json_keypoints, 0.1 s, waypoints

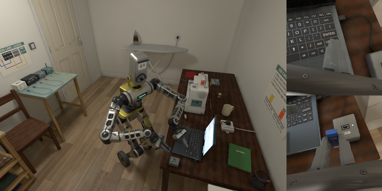R 542 -140 100, 66 37 -66, 43 -90 -7, 17. L 605 0 81, 67 3 -74, 4 -100 0, 0. Base. Camera 991 -748 1090, -62 54 -57, 67 75 -3
{"right": {"points": [463.2, -184.5, 178.5, 534.1, -123.6, 101.0, 550.0, -156.6, 98.4]}, "left": {"points": [525.0, -3.0, 169.8, 605.8, -9.6, 80.8, 605.1, 10.4, 80.9]}, "base": [0.0, 0.0, 0.000]}

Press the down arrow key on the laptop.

{"right": {"points": [462.8, -184.4, 178.8, 537.7, -131.5, 100.8, 546.3, -149.5, 99.4]}, "left": {"points": [528.5, -5.8, 152.2, 609.0, -12.4, 62.9, 608.0, 7.6, 62.8]}, "base": [0.1, 0.1, 0.000]}
